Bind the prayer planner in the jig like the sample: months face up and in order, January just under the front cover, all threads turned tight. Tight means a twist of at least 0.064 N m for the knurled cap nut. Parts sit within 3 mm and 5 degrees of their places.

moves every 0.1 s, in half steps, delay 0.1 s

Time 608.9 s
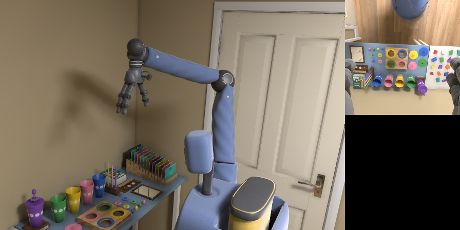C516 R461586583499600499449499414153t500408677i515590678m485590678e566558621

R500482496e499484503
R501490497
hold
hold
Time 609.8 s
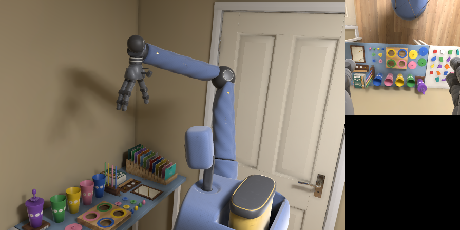C516 R461582583499600499449499414153t500408677i515590678m485590678e566554621

R502478495e500480504
R502472495e500476504
R502466496e500470504
R501460497e500464504
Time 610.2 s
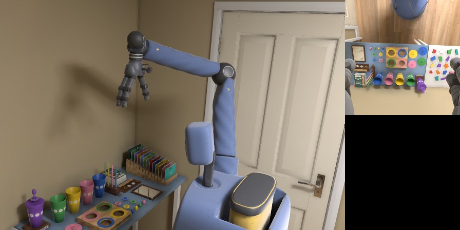C516 R461577583499600499449499414153t500408677i515590678m485590678e566549621

R500454496e498460505
R502448495e499460507
R502446495e499462507
R502450496e499462507
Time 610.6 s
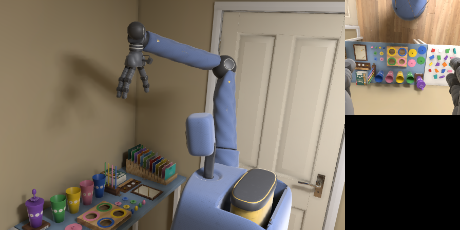C516 R461567583499600499449499414153t500408677i515590678m485590678e566540621

R501458497e498462505
R500460496e500462504
R500458496e500462504
R502456495e500462504
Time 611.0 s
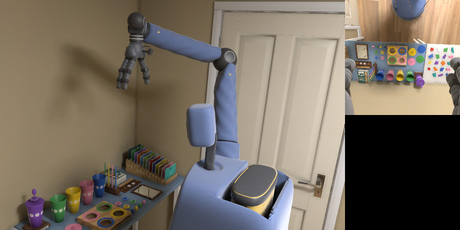C516 R461559583499600499449499414153t500408677i515590678m485590678e566532622

R502456495e500462504
R502458495e500462504
R502460495e500462504
R501458497e498462505
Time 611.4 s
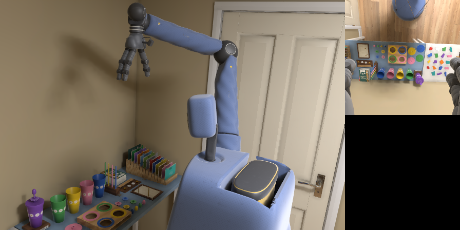C516 R461549583499600499449499414153t500408677i515590678m485590678e566523621

R501458497e498462505
R502460495e500462504
R502456495e500462504
R502456495e500462504
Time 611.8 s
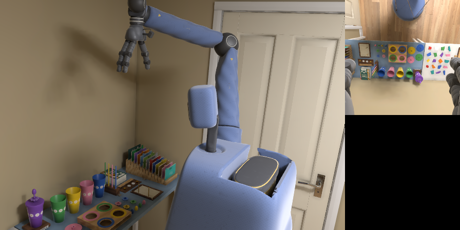C516 R461540583499600499449499414153t500408677i515590678m485590678e566514622

R502458495e498462505
R500460496e500462504
R501460497e500462504
R502456495e499462507
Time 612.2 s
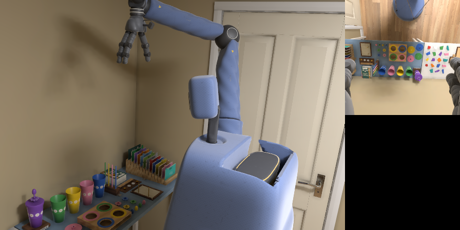C516 R461531583499600499449499414153t500408677i515590678m485590678e566505621

R502456495e501462506
R502458495e500462504
R502460495e500462504
R502458495e500462504
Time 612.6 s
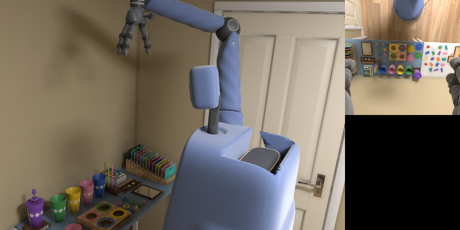C516 R461523583499600499449499414153t500408677i515590678m485590678e566496622

R500458496e500462504
R501456497e499462507
R502456496e501462506
R502456495e500462504
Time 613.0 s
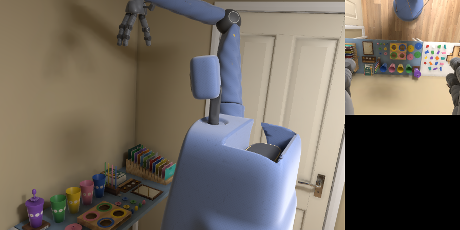C516 R461514583499600499449499414153t500408677i515590678m485590678e566487622

R502458495e500462504
R502460495e500462504
R502458495e498462505
R502456495e498462505
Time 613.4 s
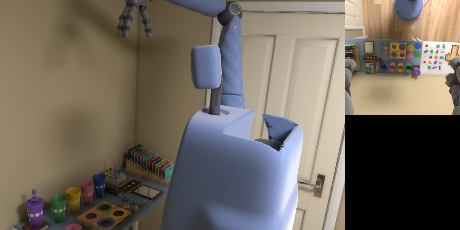C516 R461504583499600499449499414153t500408677i515590678m485590678e566478621

R502458495e500462504
R502460495e500462504
R502458495e498462505
R500456496e498462505
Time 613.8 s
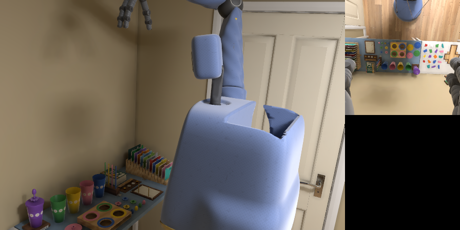C516 R461496583499600499449499414153t500408677i515590678m485590678e566469621

R500460496e500462504
R502466495e502462503
R502472495e501464502
R502478495e502474503
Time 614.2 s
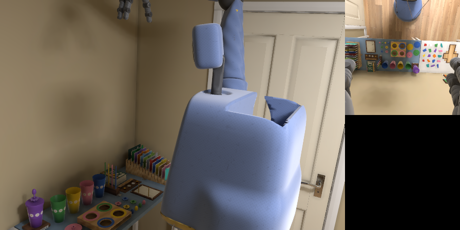C516 R461487583499600499449499414153t500408677i515590678m485590678e566460621

R502484495e500488504
hold
hold
hold
hold
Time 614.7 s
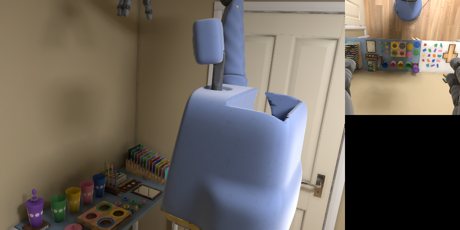C516 R461485583499600499449499414153t500408677i515590678m485590678e566456621

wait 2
R502498495500502500500
R502500496497504499500
R502502496495506498500
R502502496492508498500
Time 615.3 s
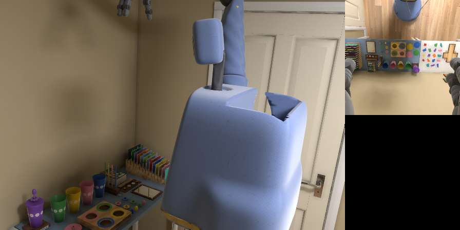C516 R461485583500600498448498415153t500408677i515590678m485590678e566456621

R502504496492510498500e498512529
R504506495491510496500
R503508494488512495500
R503508494485516495500e500518537
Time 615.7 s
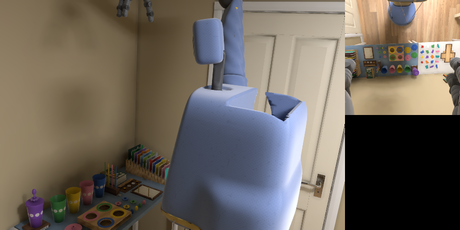C516 R461487583501600492442494419153t500408677i515590678m485590678e566458626

R504508495485518495500e500522544
R503508498484520493500e501524546
R503508498482522492500e502528547
R502510496481524490500e502530552
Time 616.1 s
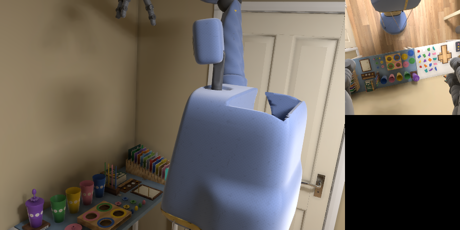C516 R462489583504598480431489429153t500408677i515590678m485590678e566462633

R502510496480526489500e501534555
R502510499479528487500
R500508500476528486500
R500508500476530486500
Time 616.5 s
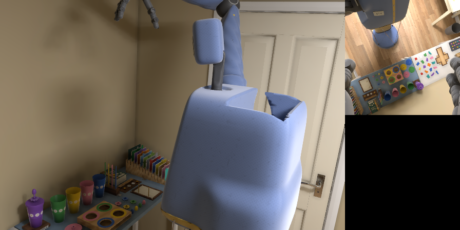C516 R462492583507593464417486446153t500408677i515590678m485590678e567468643

R499508503477532483500
R498508505475534480500
R495508507474536478500
R493508511474536478500
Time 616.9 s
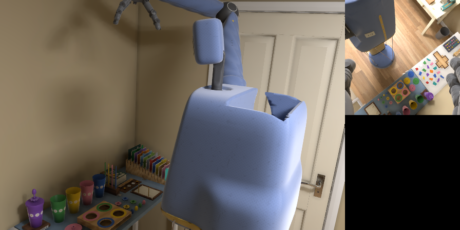C516 R462494585508584446405490470153t500408677i515590678m485590678e568477655

R491508512473536476500
R492508514474538474500
R489510518473538472500
R489510520472538470500
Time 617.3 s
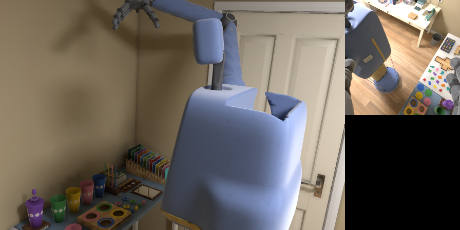C516 R460496588506571430400503495153t500408677i515590678m485590678e571489668

R485512527472540467500
R483512530471540466500
R482516533471540466500
R480520537472540463500
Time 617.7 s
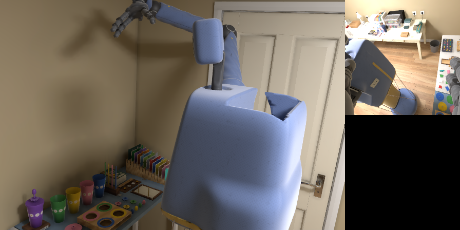C516 R456498594498554416407529521153t500408677i515590678m485590678e575504679

R482524540471540461500
R480528546471540461500e539586544
R480530550471540461500e541590544
R481536555470538459500
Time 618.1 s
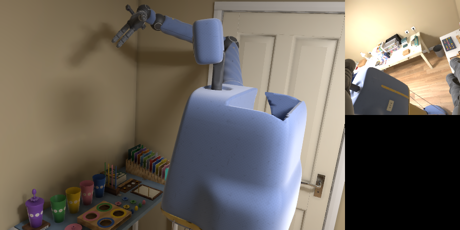C516 R450504605483535408433564537153t500408677i515590678m485590678e582519688

R482542557469538458500
R482546558469540458500e551584524
R485550559469538458500e553586520
R490558563469538458500e555582515
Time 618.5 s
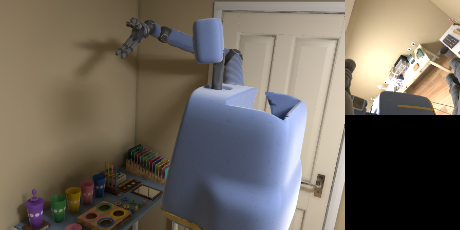C516 R445513619465521409469589532153t500408677i515590678m485590678e591537695

R491562565471538457500e557580511
R495566567472538459500e559574506
R498572565470538459500e563574501
R504576567470538459500e560570496
